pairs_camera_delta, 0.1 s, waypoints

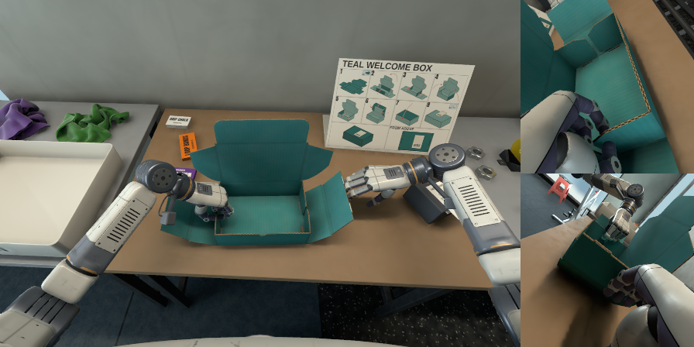R 274 76 689, -37 58 73, -93 -21 -30, 70, tips 15 5 125, 21 89 126, 4 89 125, -13 90 122, -28 92 108. L -119 126 696, 3 66 75, -97 19 -13, 0, tips 20 -39 106, 21 -54 107, 6 -45 63, -10 -43 56, -21 -41 50. Base. Head 0 52. Camera 666, 0 -62 -79

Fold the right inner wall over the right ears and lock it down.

R: position x=-80 y=-27 z=-35 rotation rx=+0.1 ry=+7.4 rz=-5.9 grip=+1 thumb thumb_x=+0 thumb_y=+0 thumb_z=+0 index index_x=+0 index_y=+0 index_z=+0 middle middle_x=+0 middle_y=+1 middle_z=+0 ring ring_x=+0 ring_y=+0 ring_z=+0 little little_x=+0 little_y=+0 little_z=+0 | L: position x=-1 y=+5 z=+5 rotation rx=-1.4 ry=-0.3 rz=+0.0 thumb thumb_x=+3 thumb_y=-9 thumb_z=-5 index index_x=+0 index_y=+9 index_z=-5 middle middle_x=+0 middle_y=+1 middle_z=+0 ring ring_x=+0 ring_y=+1 ring_z=+0 little little_x=+0 little_y=+0 little_z=+1 | base forward=+0 left=+0 turn_left=+0.0 | head pan=-0.4 tilt=+0.0
